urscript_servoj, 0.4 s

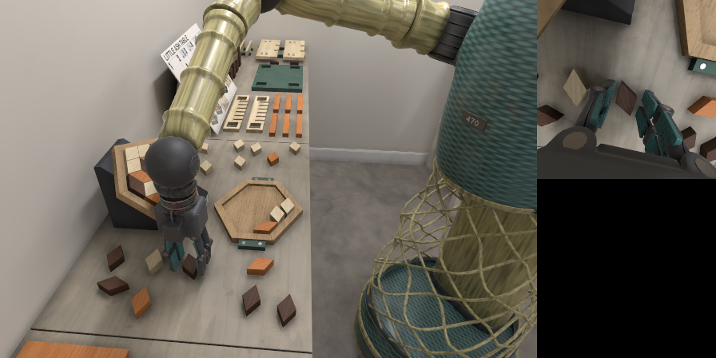R joints 107 19 53 83 112 63 -3, 845 -44 32, 0 0 -100, -83 56 0, 45. Torso joints 601. Base. Camera 900 472 584, -33 -74 -58, -92 40 0
servoj([1.8640, 0.3379, 0.9266, 1.4403, 1.9604, 1.0957, -0.0598])
rq_move(152)
set_torso([0.601])
set_base([0.000, 0.000, 0.0000])

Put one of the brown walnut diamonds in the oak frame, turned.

servoj([1.8617, 0.3380, 0.9260, 1.4399, 1.9588, 1.0936, -0.0598])
rq_move(189)
set_base([0.000, 0.000, 0.0004])
